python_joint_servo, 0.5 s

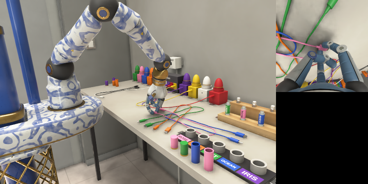R joints 66 49 48 111 -30 45 -98, 433 -146 15, -2 26 -96, -8 96 26, 20, tips 0 28 103, 13 0 145, -13 1 144. Torso joints 555. Base. Camera -71 -895 360, 47 84 -26, 86 -50 -7
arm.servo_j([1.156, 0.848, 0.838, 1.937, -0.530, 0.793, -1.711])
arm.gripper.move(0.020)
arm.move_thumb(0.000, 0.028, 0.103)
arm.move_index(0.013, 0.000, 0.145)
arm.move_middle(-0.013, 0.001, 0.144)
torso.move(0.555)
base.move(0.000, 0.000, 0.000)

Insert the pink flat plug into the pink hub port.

arm.servo_j([1.171, 0.819, 0.864, 1.938, -0.506, 0.821, -1.718])
arm.gripper.move(0.006)
arm.move_thumb(0.000, 0.029, 0.103)
arm.move_index(-0.006, 0.000, 0.135)
arm.move_middle(0.005, 0.000, 0.135)
